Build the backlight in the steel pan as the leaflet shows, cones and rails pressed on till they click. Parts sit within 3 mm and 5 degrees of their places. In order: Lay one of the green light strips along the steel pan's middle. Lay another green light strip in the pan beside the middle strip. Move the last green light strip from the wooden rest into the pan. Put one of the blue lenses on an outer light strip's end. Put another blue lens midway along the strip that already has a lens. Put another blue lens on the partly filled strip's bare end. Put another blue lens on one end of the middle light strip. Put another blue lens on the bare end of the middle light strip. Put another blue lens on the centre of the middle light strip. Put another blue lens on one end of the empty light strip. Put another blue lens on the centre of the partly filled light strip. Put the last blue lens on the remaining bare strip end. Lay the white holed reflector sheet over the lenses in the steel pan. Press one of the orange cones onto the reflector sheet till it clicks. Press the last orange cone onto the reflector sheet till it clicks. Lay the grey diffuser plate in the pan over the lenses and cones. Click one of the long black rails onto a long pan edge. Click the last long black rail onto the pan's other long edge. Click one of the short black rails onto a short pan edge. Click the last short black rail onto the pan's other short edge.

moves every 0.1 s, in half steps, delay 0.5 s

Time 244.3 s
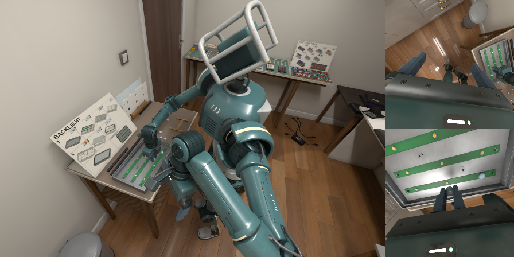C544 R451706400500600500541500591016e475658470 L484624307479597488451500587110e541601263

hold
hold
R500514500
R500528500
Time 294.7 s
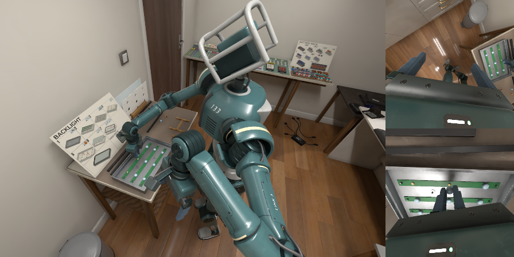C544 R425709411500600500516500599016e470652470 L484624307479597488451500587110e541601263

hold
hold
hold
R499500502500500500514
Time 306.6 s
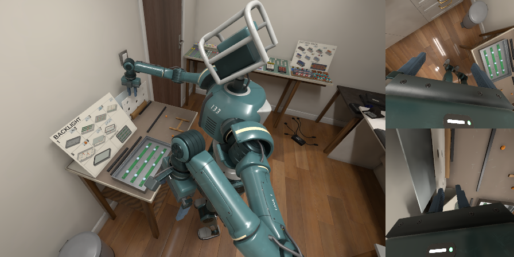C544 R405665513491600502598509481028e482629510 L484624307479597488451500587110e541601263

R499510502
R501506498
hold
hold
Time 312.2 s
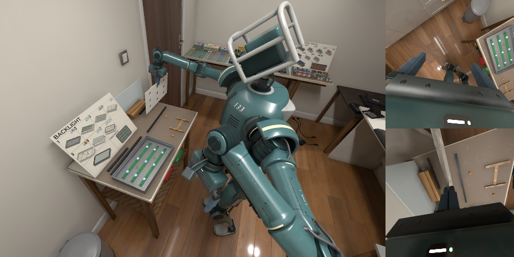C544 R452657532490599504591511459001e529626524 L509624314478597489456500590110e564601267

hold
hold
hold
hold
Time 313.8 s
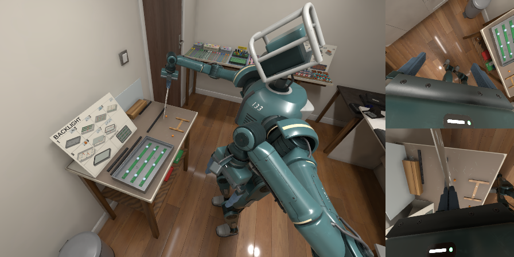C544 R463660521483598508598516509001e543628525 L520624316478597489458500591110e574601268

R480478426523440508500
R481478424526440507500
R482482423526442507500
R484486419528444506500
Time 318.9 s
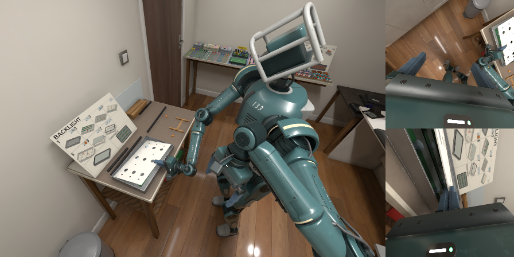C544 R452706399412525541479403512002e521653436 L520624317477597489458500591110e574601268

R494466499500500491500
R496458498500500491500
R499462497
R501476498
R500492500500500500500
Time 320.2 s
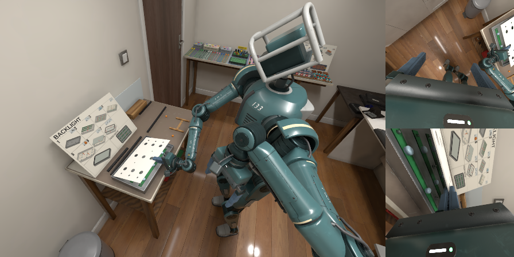C544 R452698398413529541475404514001e517650441 L520624316478597490458500591110e574601268

R500502504
R500502504
R499508502504500500500
R497516501508500498500
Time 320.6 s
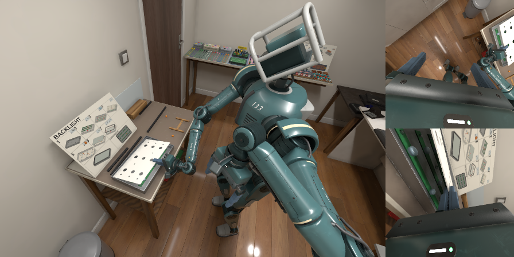C544 R452702398413527540477404515001e519652439 L520624316478597490458500591110e574601268

R496518500
R494520499
R491518500
R493516501
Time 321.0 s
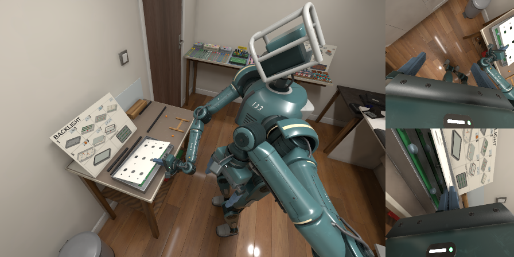C544 R452703399413526541477404514001e519652439 L520624317478597489458500591110e574601268

hold
hold
hold
R496486500503500490500
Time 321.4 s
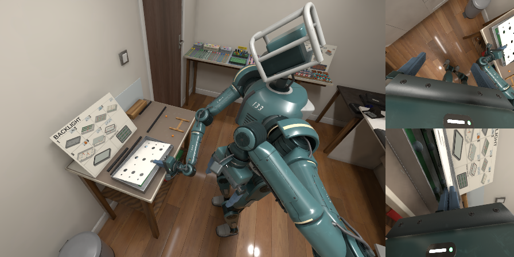C544 R451706399412525541479403513001e521654436 L520624317477597489458500591110e574601268

R498466499501500489500e469474524
R499458497500498491500
R502462496501498494500
R500476500
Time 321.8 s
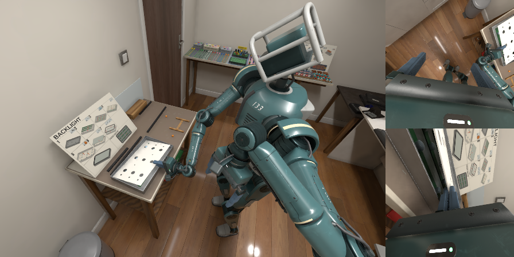C544 R451706399412525541479403513002e522654436 L520624316477597490458500591110e574601268

R500492500
hold
hold
hold
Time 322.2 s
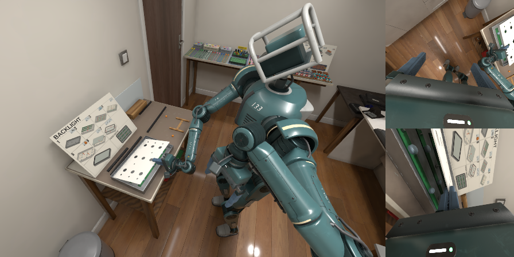C544 R451698398414530540473405514001e516649441 L520624316478597490458500591110e574601268

hold
hold
R501500498
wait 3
R498506499499502506500
R498514499497502510500
R498520499
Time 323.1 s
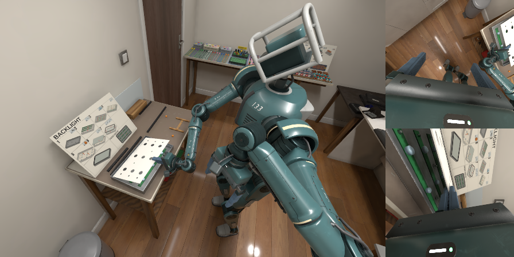C544 R451698398414530540473405513001e516649441 L520624316478597490458500591110e574601268

R499518502
R501512503
R500506504
R500502504
R500502504
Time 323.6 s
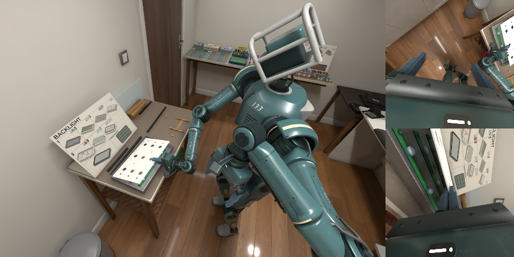C544 R451700398413527541477404515001e518651438 L520624316478597490458500591110e574601268

R499508502503500499500
R498514499505500498500
R496518498505500498500
R494520499
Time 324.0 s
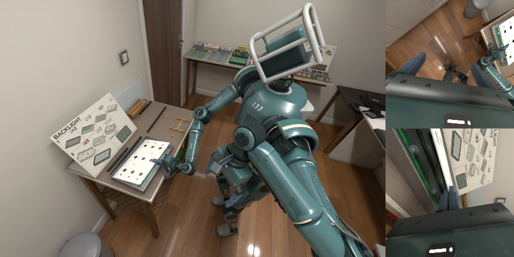C544 R451702399413527541477404515001e518652439 L520624316478597490458500591110e574601268

R493520501
R493516501
hold
hold
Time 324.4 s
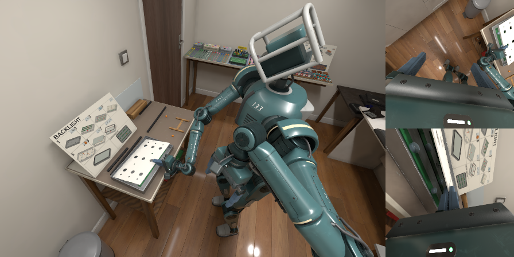C544 R451704399413526542478403513001e520653436 L520624317477597489458500591110e574601268

hold
R496486500503500490500
R496466498502500488500
R499458497501500489500
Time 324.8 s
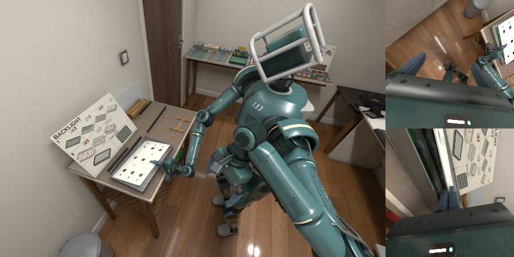C544 R451706398412524542480403513001e522654435 L520624317477597489458500591110e574601268

R502462496
R501476498501500498500
hold
R500498500
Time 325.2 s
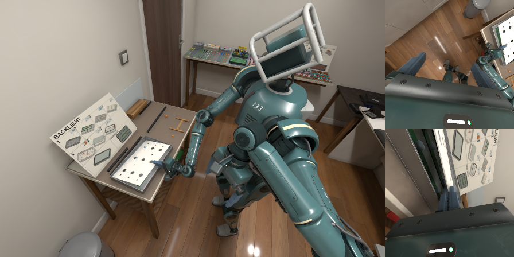C544 R450704398413526542477404514001e519652437 L520624316478597490458500591110e574601268

hold
hold
hold
R502504501497500505500
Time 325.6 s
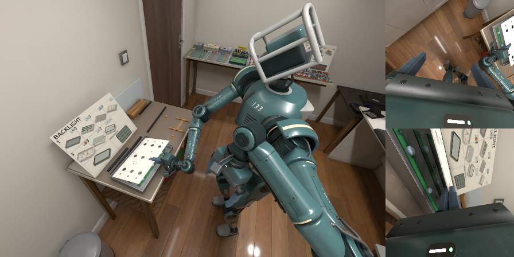C544 R451698398414530542473405513001e517650440 L520624316478597490458500591110e574601268

R502510501495500509500
R502516501
R501518503
R500514504
R500506504
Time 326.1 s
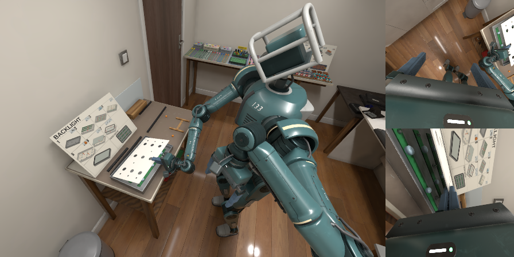C544 R451698398414529542474404514001e517650440 L520624316478597490458500591110e574601268

R502502505
R502502505
R499508502503500499500
R496514498505500498500
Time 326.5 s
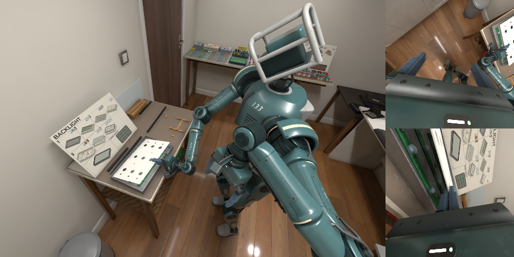C544 R451702399413527541477404515001e518652439 L520624316478597490458500591110e574601268

R496516495
R496516498
R498514499
R498510499
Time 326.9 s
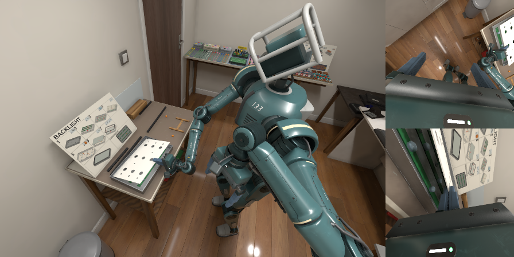C544 R451702399413527541476404514001e519652439 L520624317478597490458500591110e574601268

hold
hold
hold
R497500501498498492515e488488510
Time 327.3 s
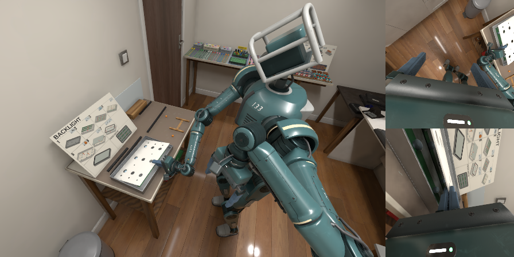C544 R450706399413527542476404513001e521653436 L520624316478597490458500591110e574601268

R495498502495498484500
R495496502492500480500
R497498501491500479500
R502508501487500468500
R507518499483502459500
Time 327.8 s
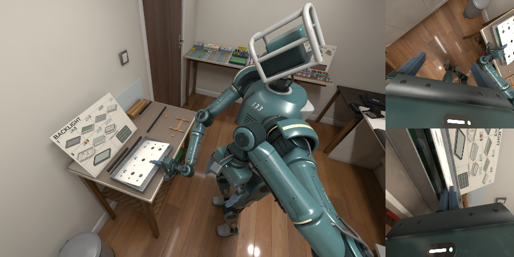C544 R450706399414527542476404513001e520653436 L520624316478597490458500591110e574601268

R512512495484500462500
R516502491488500471500
R514498491491500482500
R510496494495500488500
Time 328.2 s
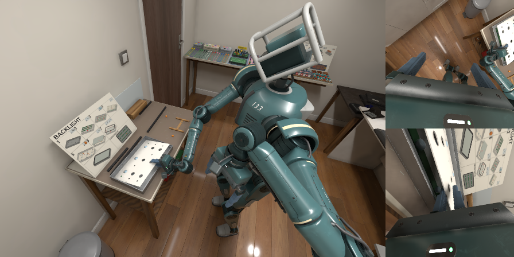C544 R450706399419544539461410519016e516650442 L520624316478597490458500591110e574601268

R508496498496500491500
R508494498496500491500
R511488497
R512480495
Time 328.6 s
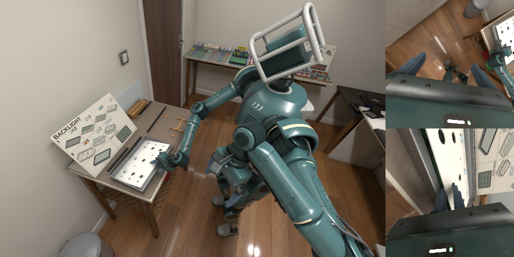C544 R453708397434567533439426529016e515649446 L520624316478597490458500591110e574601268

R508476498
R503478499
R500480500
R497484501e492488502
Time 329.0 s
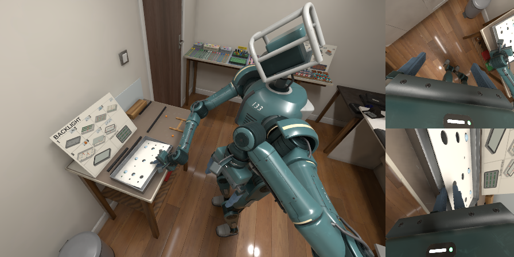C544 R454707397438572531435431531016e514648447 L520624316478597490458500591110e574601268

R497490501
hold
hold
B501500501
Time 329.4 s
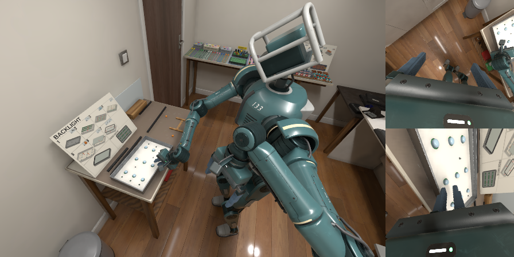C544 R456702396438572531435431531016e513647448 L520624316478597490458500591110e574601268

B504496507
B508490517
B514483529
B520477541
B524473550
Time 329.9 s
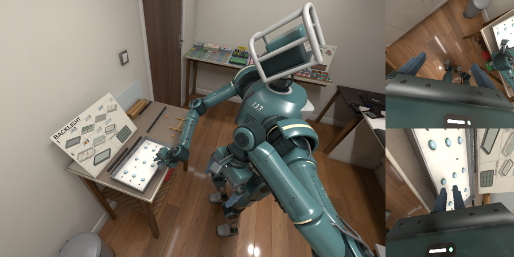C544 R455700396438572531435431531016e512645448 L520624316478597490458500591110e574601268

R500502500 B527470555
B529468557
B528468557
B526471554
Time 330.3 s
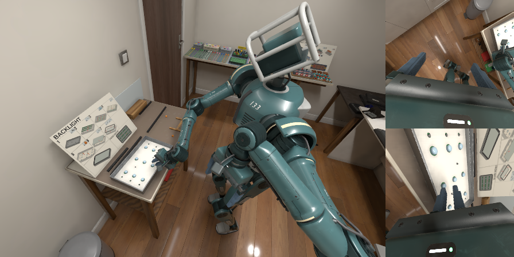C544 R452700392436572527433430527016e502645448 L521624317478597488452500588110e579601273

B524474549
B520478540
B514483530
B508490518
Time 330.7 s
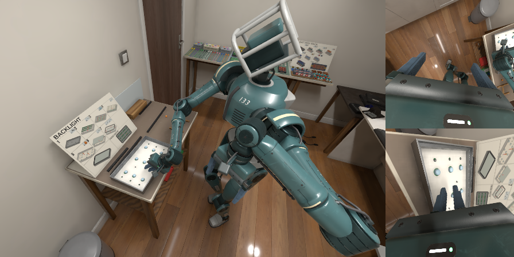C544 R442700381432572515430430515016e483645444 L523624318481597485438500578110e588601285

hold
hold
hold
hold
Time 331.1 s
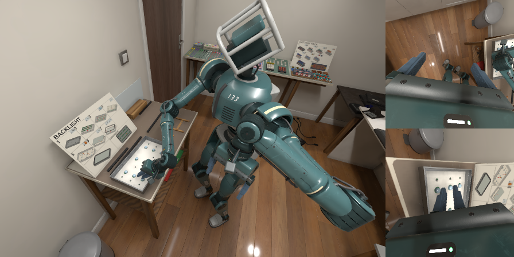C544 R436700371431572506428431505016e469646440 L525624320483597482428500569110e594601295

hold
hold
R511502526499500493512
R522502557499502486500
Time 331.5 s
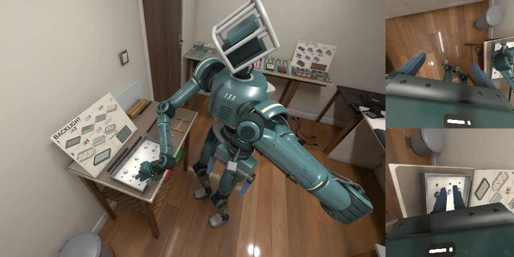C544 R436700369431572505428431504016e468646439 L526624320483597482426500567110e594601296

R528504583499504481500
R535504600499504477500
R540504612498504474500
R544506618497504471500e480506614
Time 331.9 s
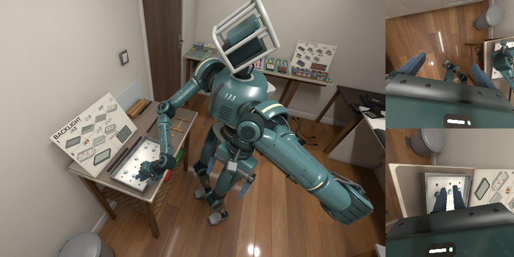C544 R436700369431572504428431504016e467646441 L526624320483597482426500568110e594601296

R543506616499504472500
R543504616499504472500
R544504614499504472500
R545502616499506472500
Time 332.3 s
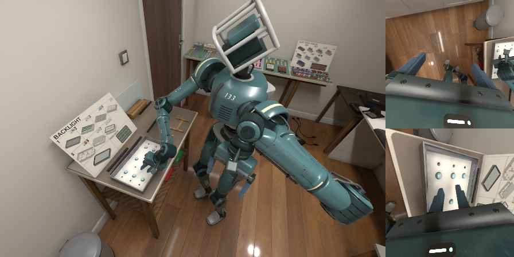C544 R444701388443582504418443506028e461649462 L526624320483597482426500568110e594601296

R545502616499506472500
R545504616497504471500
R544504614497504471500
R546504615499504472500
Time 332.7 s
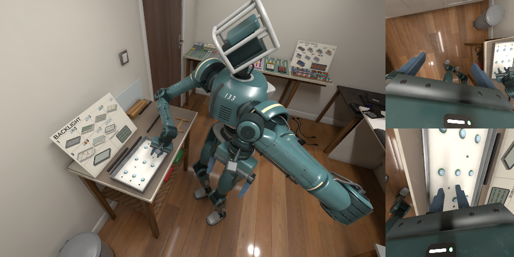C544 R454701413461592503408461510028e461649488 L526624320483597482426500568110e594601296

R542510608499504472500
R535520591500502475500
R522534557499502486500
R511542526
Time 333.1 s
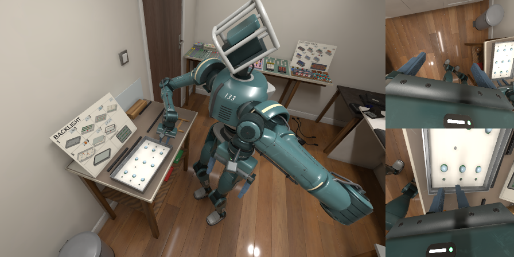C544 R465702441483599502402483514028e468641514 L526624320483597482426500568110e594601296

R502534508501500498500
R499518502
R500508500
R501504498
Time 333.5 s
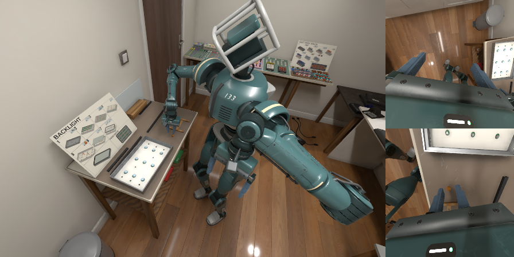C544 R473705459499600501401499516028e478630531 L526624320483597482426500568110e594601296

hold
hold
hold
hold
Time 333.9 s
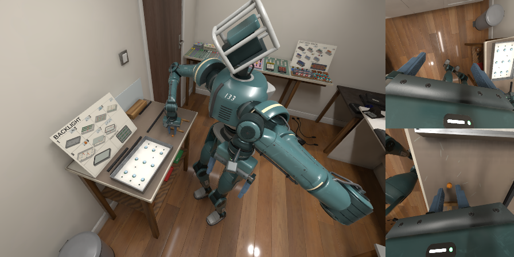C544 R474711461500600500401500517028e478631531 L526624320483597482426500568110e594601296

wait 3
R502510501
R502522501
R500524500e497506494
R500522500e497504494
R499518502
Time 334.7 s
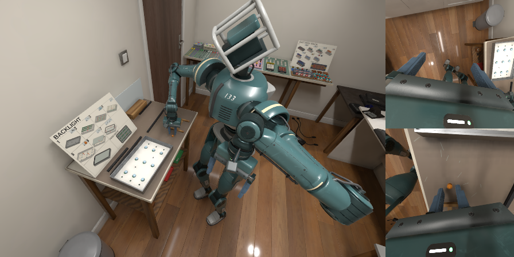C544 R474711461500600500401500517028e478632531 L526624320483597482426500568110e594601296

R500512500
R500506500
R500502500
hold
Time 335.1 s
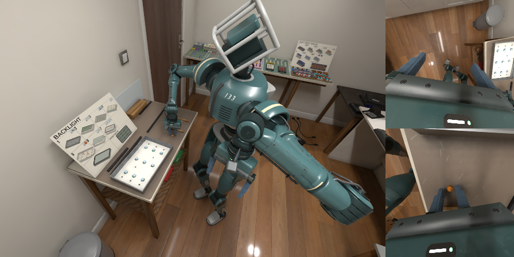C544 R474716461500600501401500517028e478633530 L526624320483597482426500568110e594601296

hold
R500500500500500500472
hold
hold
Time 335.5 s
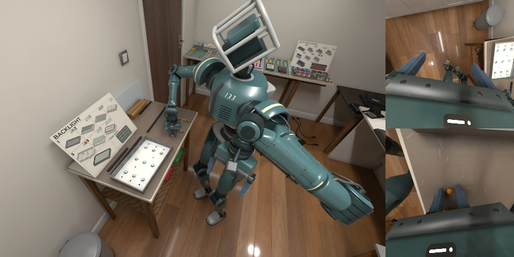C544 R474717461500600500401500517028e478634530 L526624320483597482426500568110e594601296

hold
hold
hold
hold
hold
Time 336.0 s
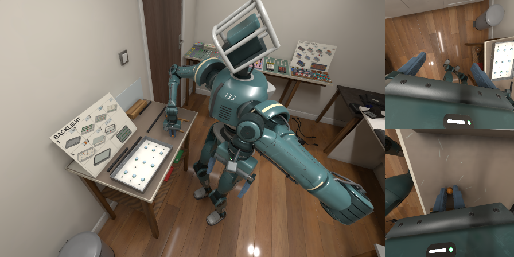C544 R474717461500600500401500517013e478634530 L526624320483597482426500568110e594601296

R500468500
R496436495
R482424470
R467434439
R453460409
R444486391
R438498381
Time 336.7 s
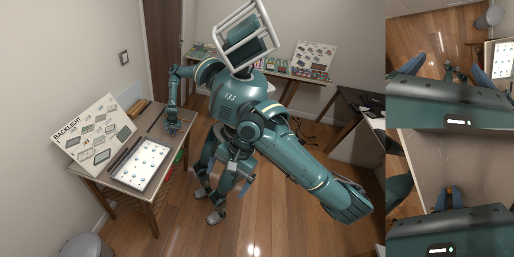C544 R474713461500600500401500517013e478631531 L526624320483597482426500568110e594601296

R439500384e454530387
R442500388
R445502398
R461514427499500502500
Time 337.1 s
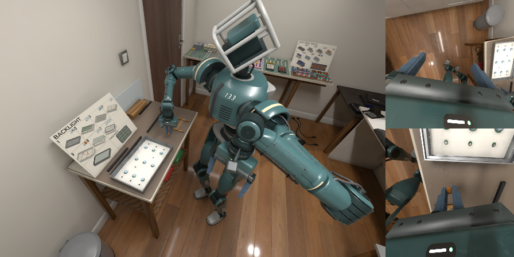C544 R464701443501600500401501517013e468638517 L526624320483597482426500568110e594601296

R477528458
R491528484
R497518496
hold
